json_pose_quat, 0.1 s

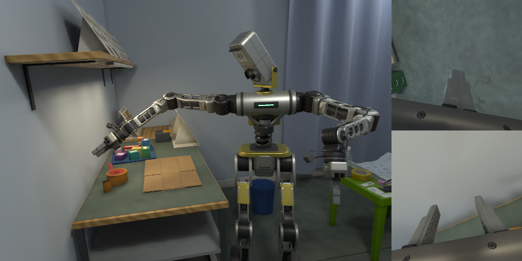R 336 -823 177, 50 -70 -50, -85 -28 -46, 56. L 610 185 115, 41 -3 -91, -91 6 -41, 0. Base. Camera 1436 -91 556, -95 -20 -23, -19 98 -6
{"right": {"position": [0.336, -0.823, 0.177], "rotation": [0.098, 0.632, -0.593, 0.488], "gripper": 0.056}, "left": {"position": [0.610, 0.185, 0.115], "rotation": [0.142, -0.668, 0.714, -0.152], "gripper": 0.000}, "base": [0.000, 0.000, 0.000]}

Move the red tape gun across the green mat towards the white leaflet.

{"right": {"position": [0.293, -0.827, 0.149], "rotation": [0.064, 0.520, -0.743, 0.416]}, "left": {"position": [0.610, 0.185, 0.116]}}
